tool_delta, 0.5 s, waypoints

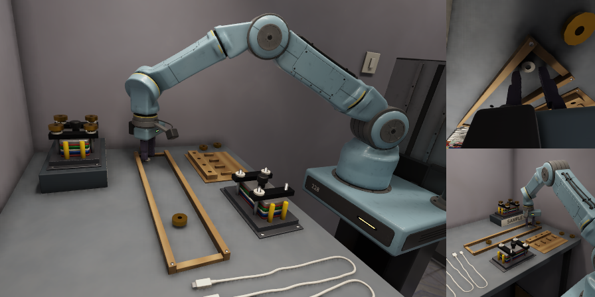R -190 294 683, 0 100 0, 26 0 97, 28. Camera 318, 4 34 94, 99 -11 0

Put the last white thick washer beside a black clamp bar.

R501500510
